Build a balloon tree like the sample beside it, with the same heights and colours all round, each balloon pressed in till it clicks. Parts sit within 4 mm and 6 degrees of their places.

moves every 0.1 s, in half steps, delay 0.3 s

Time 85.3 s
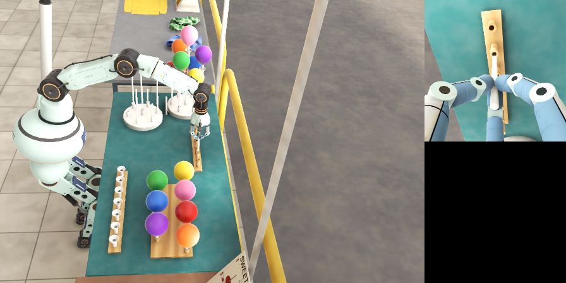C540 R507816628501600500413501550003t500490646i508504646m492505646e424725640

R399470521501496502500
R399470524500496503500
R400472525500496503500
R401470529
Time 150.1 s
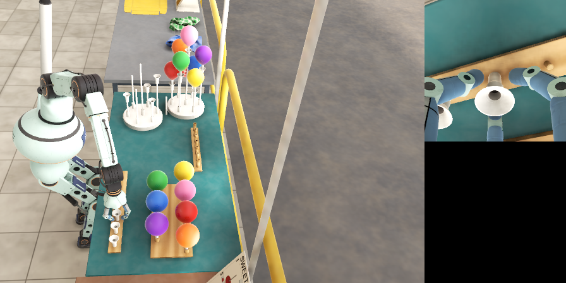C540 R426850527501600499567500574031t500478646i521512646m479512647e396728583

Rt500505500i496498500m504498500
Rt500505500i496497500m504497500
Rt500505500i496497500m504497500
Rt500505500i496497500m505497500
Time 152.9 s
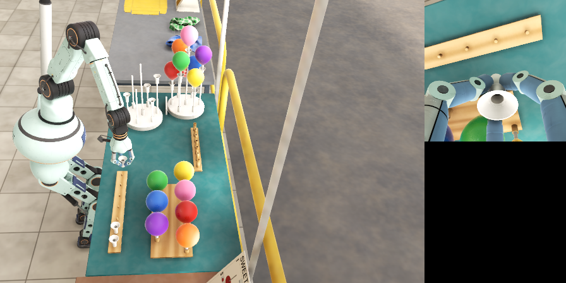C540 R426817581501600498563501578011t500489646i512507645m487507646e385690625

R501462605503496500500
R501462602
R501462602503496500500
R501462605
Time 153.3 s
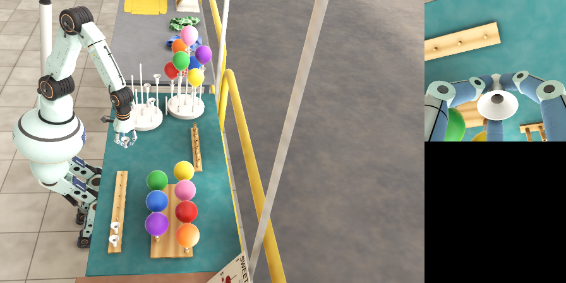C540 R426808604501600498561501579011t500489646i512507645m487507646e376683640

R499462603501496502500
R502462601
R502462604503496500500
R502464604503496500500
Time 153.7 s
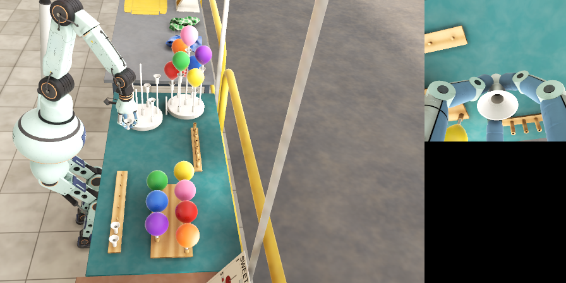C540 R426800627501600498559501581011t500489646i512507645m487507646e364679648

R501464605503496500500
R502466607
R503466605503498500500
R503468605501496502500
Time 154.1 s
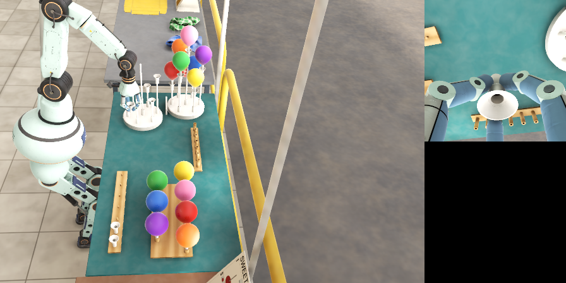C540 R425792650501600498557501582011t500489646i512507645m487507646e355678651

R503470605
R502476601503498500500
R502484594
R502498570503498500500i489493494m513492493
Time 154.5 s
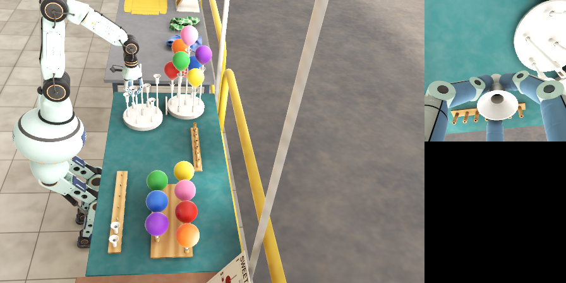C540 R426785673501600498555501583011t500489646i512507645m487507646e354678650

R502508543
R503506519
R502502506
hold
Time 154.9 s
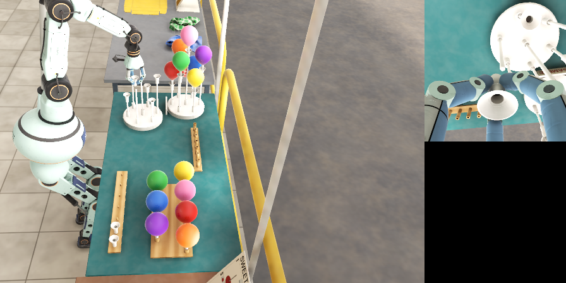C540 R425784688501600499554500584011t500489646i512507645m487507646e359678652

R500500500
R500502500
R500512500
R500520500
R500524500
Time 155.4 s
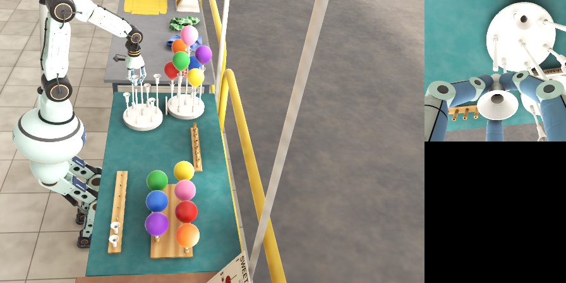C540 R426784689501600500554500584011t500489646i512507645m487507646e359679652

R500524500
R500520500
R502514499
R500512500
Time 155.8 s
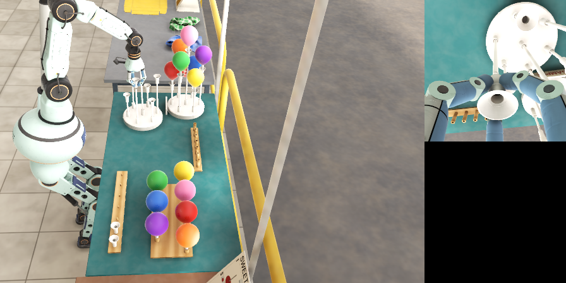C540 R426789689501600500554500584011t500489646i512507645m487507646e361679653

R500512500
R500508500
hold
R500500500
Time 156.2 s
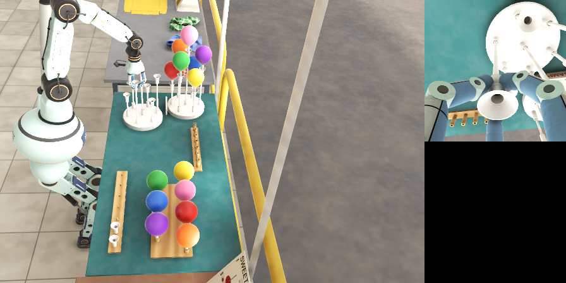C540 R426792689501600500554500584011t500489646i512507645m487507646e363680654

hold
R500502500
R500512500
R499522498
R499518498
hold
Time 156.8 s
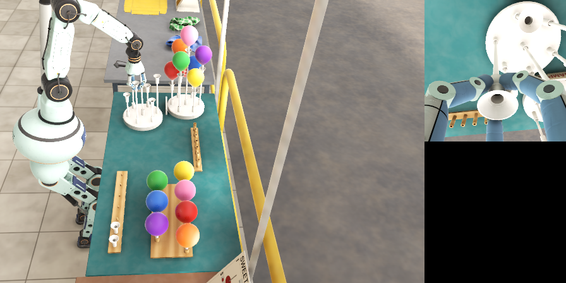C540 R426794689501600500554500584011t500489646i512507645m487507646e364680655

hold
hold
Rt500505497i494497497m507496496
Rt500499500i499500500m501500500
Rt500498500i502501500m498501500
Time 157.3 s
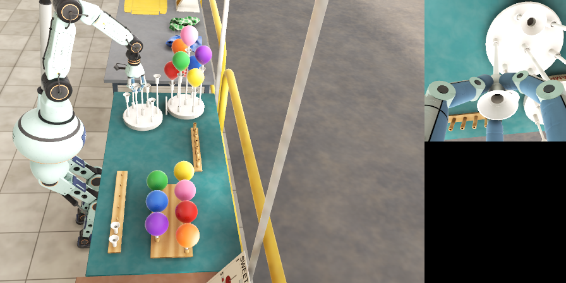C540 R426796688501600500554500584011t500489646i512507645m487507646e365680655

Rt500496500i503502500m497502500
Rt500488500i509505500m491505500
Rt500475500i520512500m480512500
Ri518511501m483511501
Rt500486500
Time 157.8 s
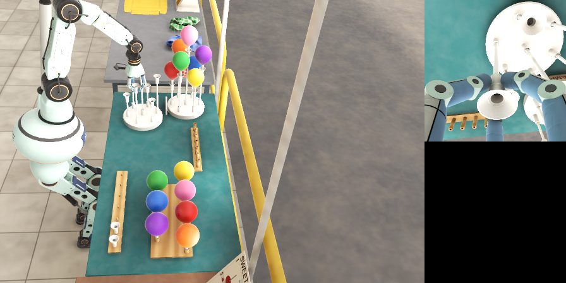C540 R426796688501600500554500584017t500485646i515508646m484508646e365680655

Rm496503500
hold
hold
hold
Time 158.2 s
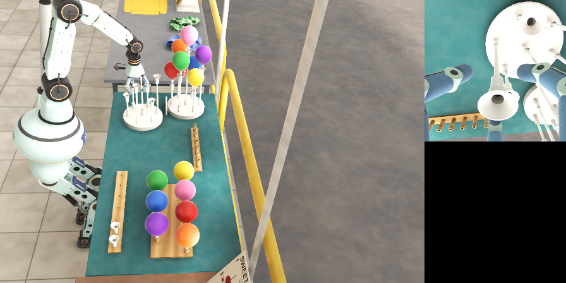C540 R426796688501600500554500584060t500462646i533519647m467519647e365680655

hold
hold
hold
hold
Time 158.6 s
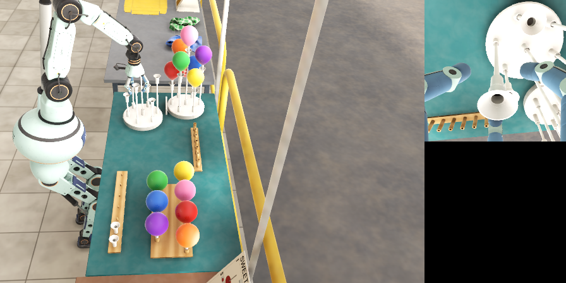C540 R426796688501600500554500584061t500461646i534520647m467519647e365680655

R500480500
R500460500t500504500i496497500m504497500
R499444498
R499440493t500504500i496498500m504497500
R501446473t500500501i499500500m501500500
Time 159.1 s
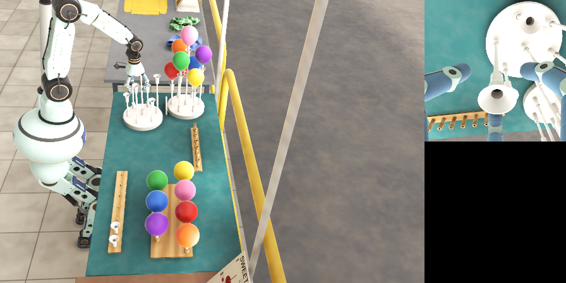C540 R426791688501600500554500584060t500462646i533519647m467519647e362679654

R502460448t500502500i497499499m503499499
R502480422498502501500t500503500i498499500m502499500
R500496402t500502499i497498499m503498499
R501508394t500501500i501500500m499500500
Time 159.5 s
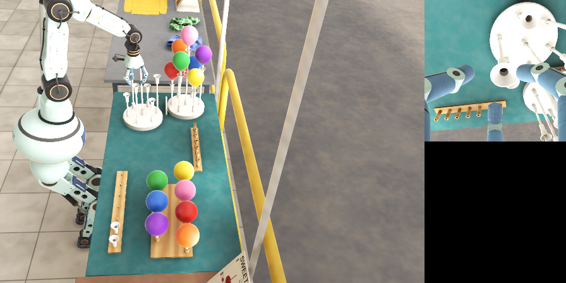C540 R426780682501600500554499584053t500465647i530517646m471517646e355678650

R502518392499502498500t500502500i498499500m502499500
R502524392t500499501i501501501m499501501
R501526394497502500500t500501500i498499500m503499500
R501530397t500499500i500500501m499500500
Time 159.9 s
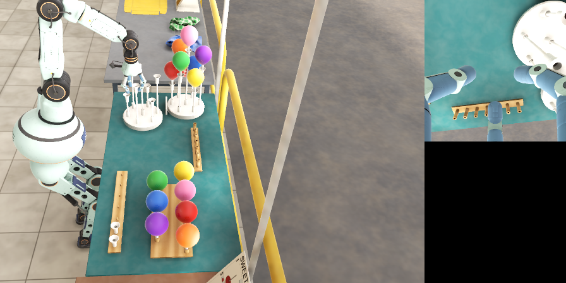C540 R426781660501600500555499583048t500468646i528516646m472516646e350677650

R502532395498502501500
R502532395
R501534394497502500500
R501536397497504500500t500501500i500500499
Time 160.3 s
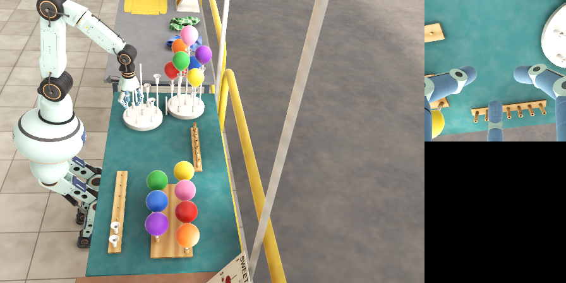C540 R426787637500600500556500583048t500468646i528516647m473515646e354678651

R502536395
R502538395497502500500
R501538397
R502538398497502500500
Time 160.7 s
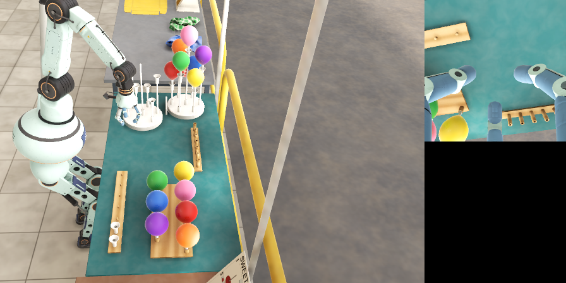C540 R426794614500600500558500582048t500468646i527516646m472516646e365680646

R502538398499504498500
R502540398
R501540397497502500500
R502540398497502500500
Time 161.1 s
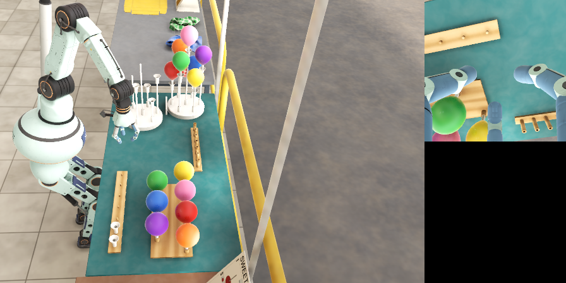C540 R427802592500600500559500581048t500468646i528516646m472516646e376684635

R503540400
R500542399497502500500
R500542399
R502542401498502501500
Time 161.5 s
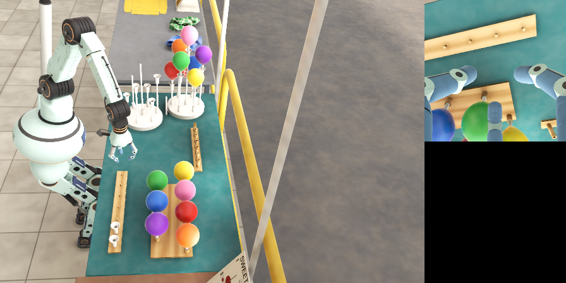C540 R427811569501600500560500580048t500468646i528516646m472516646e385692620

R503542400
R502542398499502498500
R500542399
R502542401497502500500
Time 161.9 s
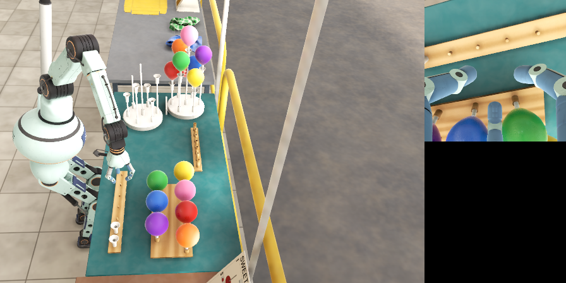C540 R427820547500600500561500579048t500468646i528516646m472516646e391703604

R502542401497502500500
R501540406
R502536419499502498500
R502526438
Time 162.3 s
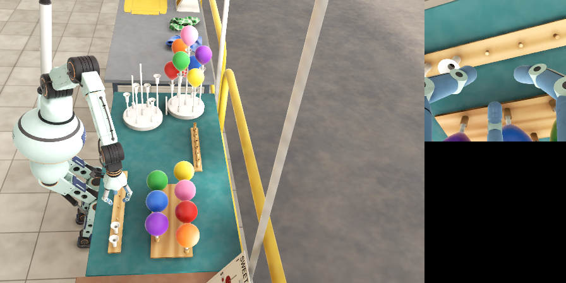C540 R427829524500600500562500578048t500468646i528516646m472516646e393718588

R502516459
R501508480
hold
hold
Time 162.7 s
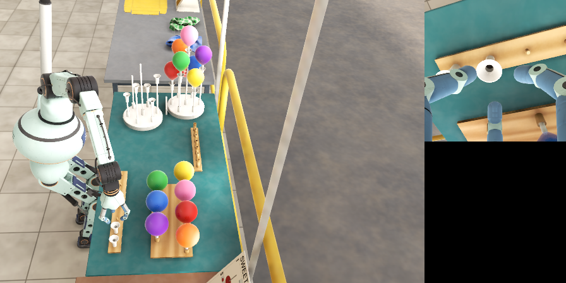C540 R427834510500600500563500578048t500468646i528516646m472516646e392730579

hold
R501520502
R500540503
R500554503
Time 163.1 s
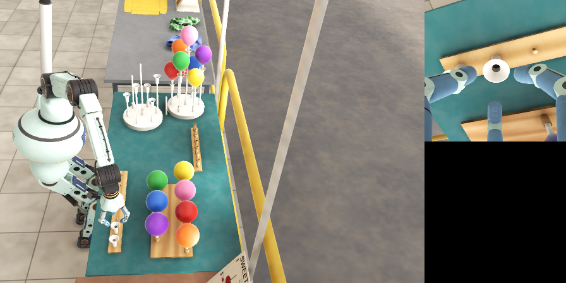C540 R427835510500600499563500578048t500468646i528516646m472516646e392730578

R501560502t500505500i497498500m504498500
R500552500
R500536500t500505500i497498500m504498500
R500516500t500505500i497498500m504498500
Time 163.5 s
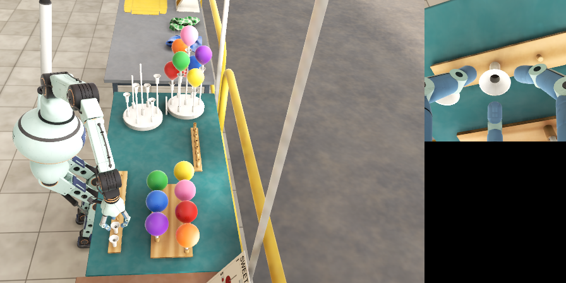C540 R428846510500600499563500578047t500469646i527516646m472515646e394737576

R500504500t500505500i497498500m504498500
Rt500505500i497498500m504498500
Rt500505500i496498500m504498500
Rt500505500m504498500
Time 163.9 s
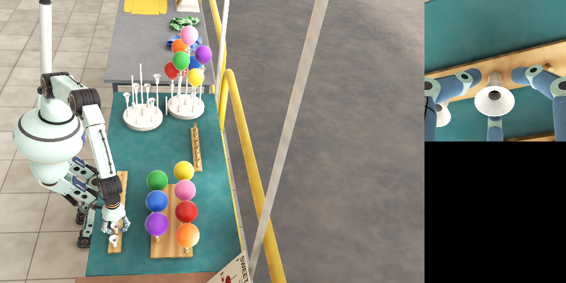C540 R428850510500600499563500578035t500476646i523513646m477513646e394739575

Rt500505500i496498500m504498500
Rt500505500i496498500m504498500
Rt500505500m504498500
Rt500505500i496498500m504498500
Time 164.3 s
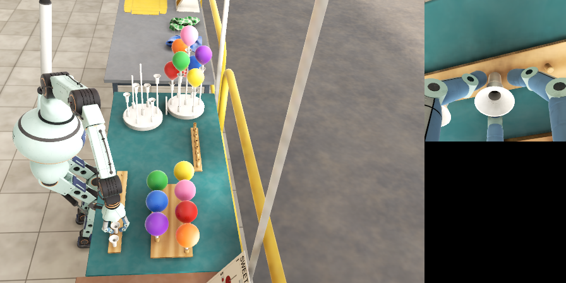C540 R428850510501600499563500578025t500482646i520511646m482510646e394739575

Rt500505500i496498500m504498500
Rt500505500m504497500
Rt500501499i499499499m502499499
Rt500505497i494496497m507496496
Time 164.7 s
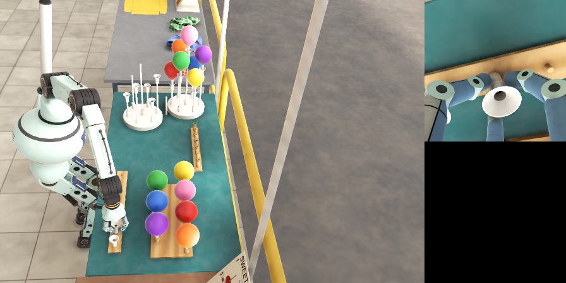C540 R428850510501600499563500578016t500488647i516509646m485509647e394739575

Rt500509494i488493493m512493492
Rt500512493i485492492m514492491
Rt500511494
R500496500i487493493m513493493
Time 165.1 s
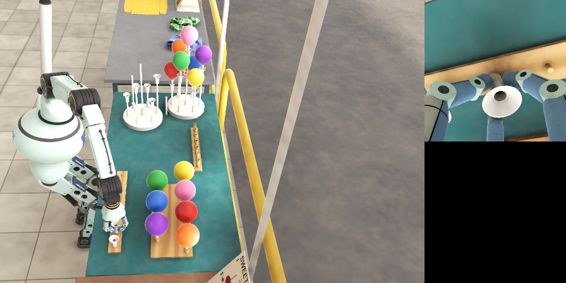C540 R428850510500600499563501578013t500489646i515508646m487507646e394739575

R501480502
R500460503i488493494
R501446510t500506497i493496496m509495496
R501442520
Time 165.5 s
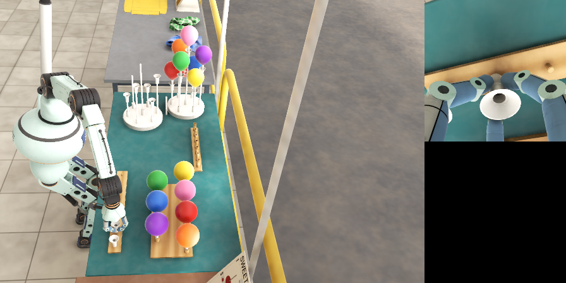C540 R428849510501600499563501578011t500490645i513508645m488507645e394738575

R505444549i492496496
R510446579t500507497m509494495
R511452596i491495496m510494495
R511458602501498502500t500509496i489495495m512493494
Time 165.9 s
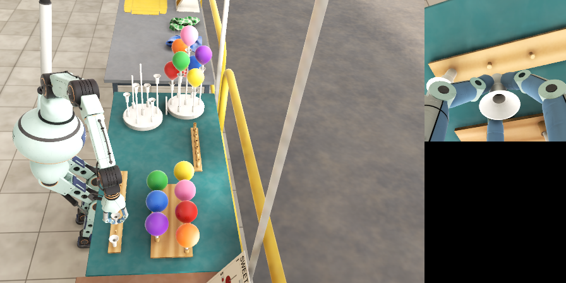C540 R428837516501600499563501578011t500490645i514508645m488508646e393727581

R512462603t500510495i488494494m513492492
R512464603501498502500
R511462604
R511462604501498502500
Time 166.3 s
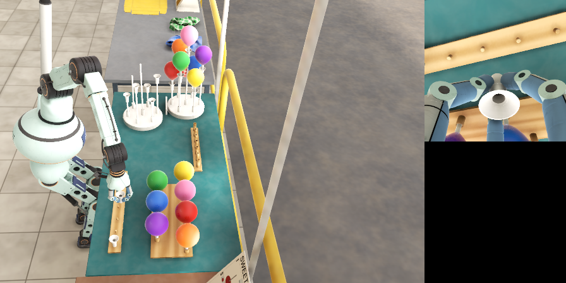C540 R431827537501600498562501578011t500490646i513508645m488507646e394711596

R511462604
R511462604503498500500
R511462604502496499500
R509462603
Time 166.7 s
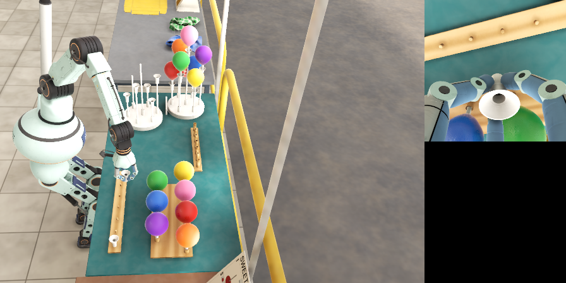C540 R433819561500600498561501579010t500490646i514508645m488507646e392699612

R508462604
R505462604501498502500
R503462605
R502462604503498500500
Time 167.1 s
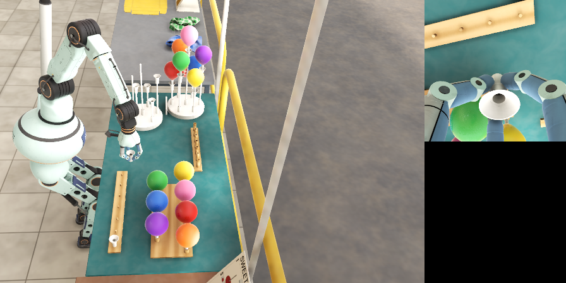C540 R435810584501600498560501580010t500490646i513508645m488507646e386690628

R501462602503496500500
R498462602
R495462605
R495462605503498500500
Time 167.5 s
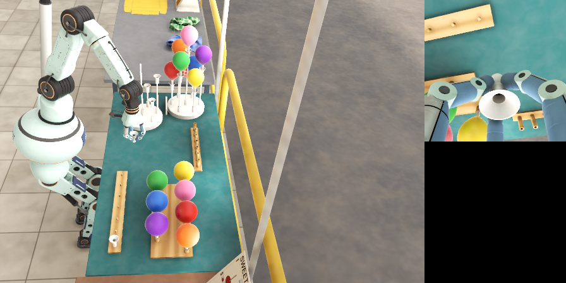C540 R435802607501600498558501581010t500490646i513508645m488507646e377684641

R494462603
R492460604503498500500
R488462603501498502500
R487462601501498502500
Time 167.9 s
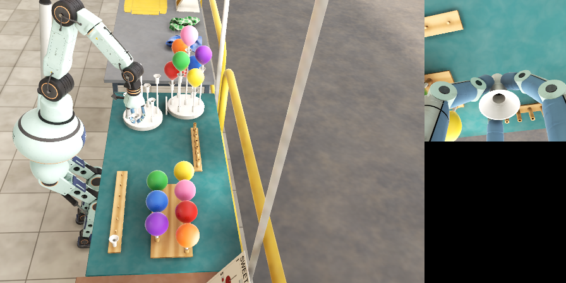C540 R434793630501600498557501582010t500490646i513508645m488507646e365680649

R488462603503498500500
R485462602503496500500
R482462602
R479462605
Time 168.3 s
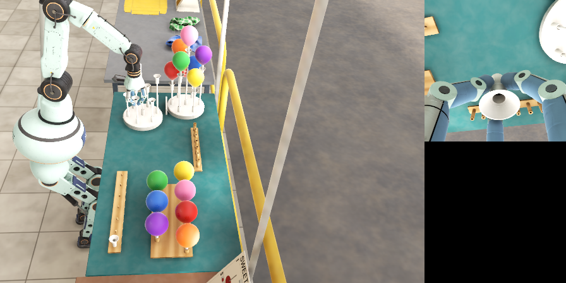C540 R431785653501600498556501583010t500490646i513508645m488507646e356678651

R479462605503498500500
R481462604
R481462601
R480462602501498502500
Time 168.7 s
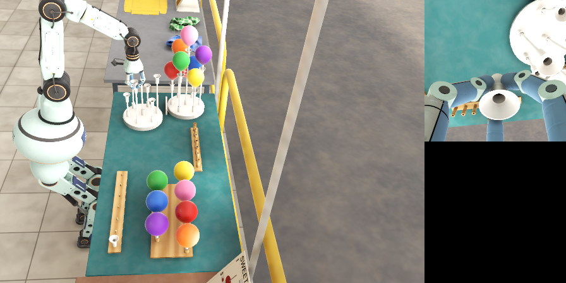C540 R426777675501600499554500584010t500490646i514508645m488507646e351677649

R480462602
R479464605503498503500
R479472605
R478486603503498500500
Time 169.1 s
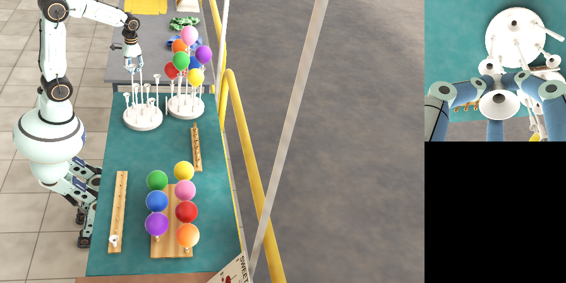C540 R421768697501600499554500584010t500490646i514508645m488507646e354678649

R484514585
R490544559
R495572531
R499582508
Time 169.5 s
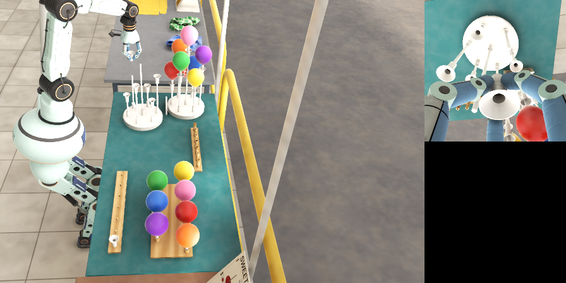C540 R416766718501600500553500585010t500490646i514508645m488507646e361679656

R501568502
R500542500
R500520500
hold
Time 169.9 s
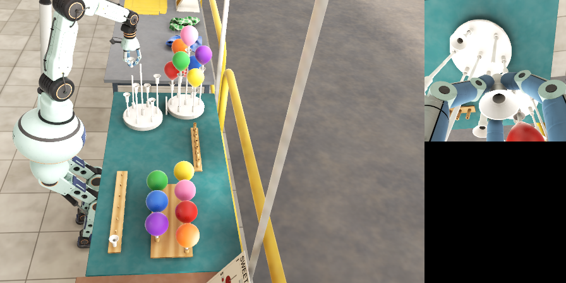C540 R416782722501600500552500585010t500490646i514508645m488507646e366681662

hold
R500500500
R502502499
R502510496
R502520493
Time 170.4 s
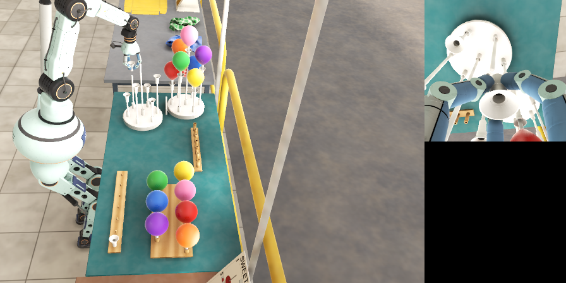C540 R416784722501600500552499585010t500490646i514508645m488507646e366681663

R501522492
R502522493
R502518496
R502516499
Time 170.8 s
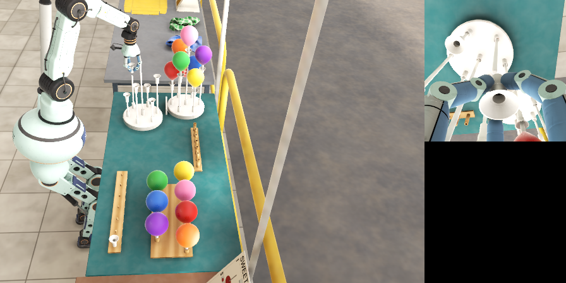C540 R416788721501600500552499585010t500490646i514508645m488507646e367682663

R500514500
R500512500
R500508500
hold
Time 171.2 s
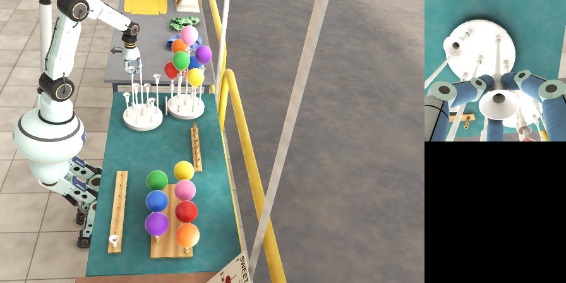C540 R416792721501600500552499585010t500490646i514508645m488507646e368682664

hold
hold
R497506503
R497512505
R498514507
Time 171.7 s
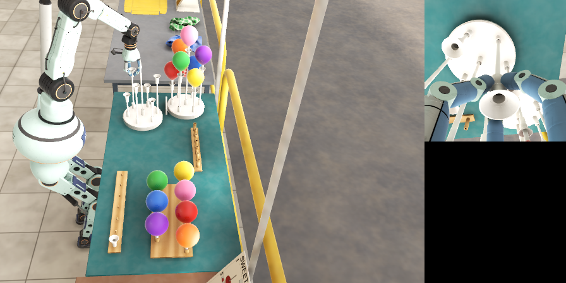C540 R416793721501600500552499585010t500490646i514508645m488507646e369683665

R498514507
hold
R498502501
hold
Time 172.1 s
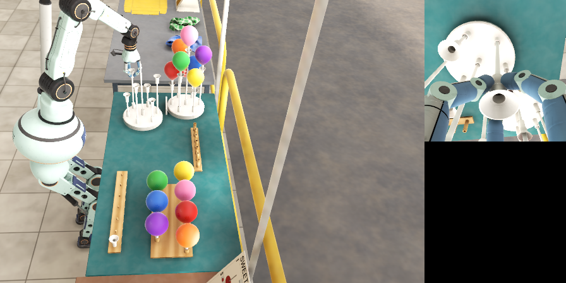C540 R416795722501600500552499585010t500490646i514508645m488507646e370683666

hold
Rt500508496i491495495m509494495
Rt500503499i497498499m503498499
Rt500499500i501501500m499501500
Rt500497500i503502500m498501500
Rt500495500i504502500m496502500
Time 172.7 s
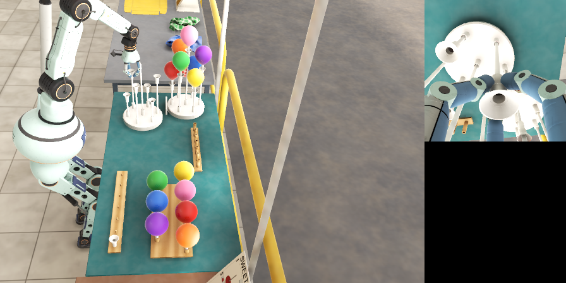C540 R415796722501600500552499585011t500490646i514508645m488507646e370683667

Rt500479500i516509501m485509500
Rt500474500i520511501m480512500
Rt500479500i514508500m484509500
Ri507504500
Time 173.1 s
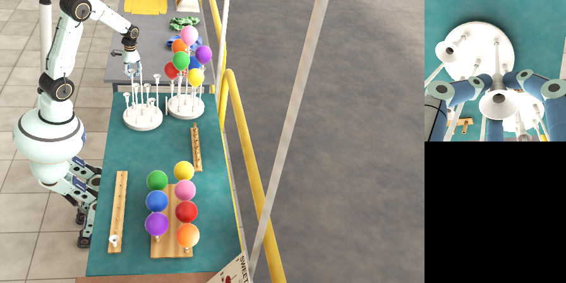C540 R415796722501600500552499585019t500485646i517510646m484509646e370683667

hold
hold
hold
R500482500
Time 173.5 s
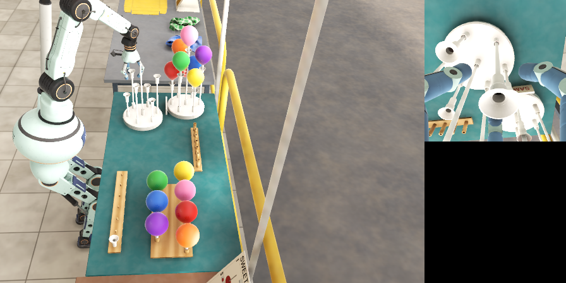C540 R415796722501600500552499585061t500461646i533519646m467519646e370683667

R500460500t500505500i496498500m504498500
R500444500
R500434497i496498500
R502418496t500501500i499500500m501500500
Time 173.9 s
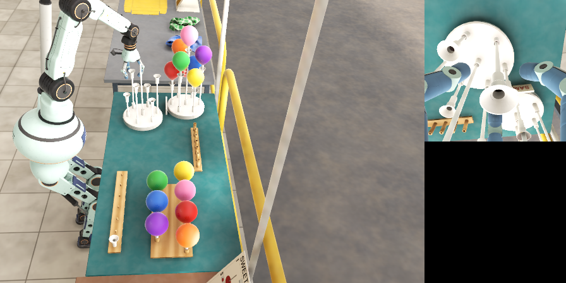C540 R416791722501600501552499585060t500462646i533519646m467519646e368682665

R505406490t500502500i497498500m502499500
R510402478498498501500i498499500
R513406465i497498500m502498500
R518418450i499500500
